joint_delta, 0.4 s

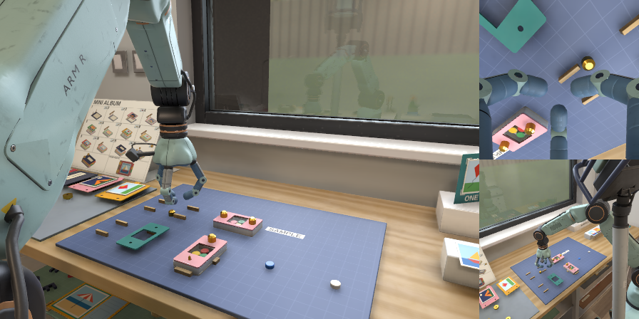R joints -43 28 87 -9 56 13, 388 364 61, 0 -1 -100, 83 56 -1, 26, tips 0 -21 133, 18 11 133, -18 10 133. Torso joints 152. Base. Camera 6 -218 338, 69 68 -26, 70 -71 0

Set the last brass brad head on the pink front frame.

R480559438499501514501t500500501i500500500m500500500
